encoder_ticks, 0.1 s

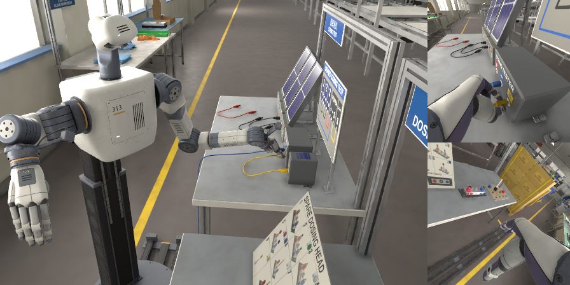R joints 107 104 -83 139 73 -89 57, 362 -422 326, 0 0 -100, 91 -42 0, 96, tips 15 -12 123, 21 106 124, 4 106 125, -13 107 122, -28 104 102. L joints -10 26 30 104 -18 -84 116, 362 665 57, 49 38 -79, 61 -79 0, 2, tips 15 -35 124, 16 -59 125, 7 -45 63, -10 -43 56, -22 -42 51. Torso joints 780. Base. Camera 1083 -649 863, -59 67 -45, 75 66 0
3268,3228,1102,3627,2884,1033,2698,96,15,-12,123,21,106,124,4,106,125,-13,107,122,-28,104,102,1932,2343,2394,3227,1845,1098,3368,2,15,-35,124,16,-59,125,7,-45,63,-10,-43,56,-22,-42,51,780,0,0,2048

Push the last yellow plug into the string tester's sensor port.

3265,3222,1099,3624,2881,1034,2701,96,15,-12,123,21,106,124,4,106,125,-13,107,122,-28,104,102,1952,2353,2376,3202,1843,1101,3375,0,20,-65,110,22,-29,110,7,-45,63,-10,-43,56,-22,-42,51,780,0,0,2048
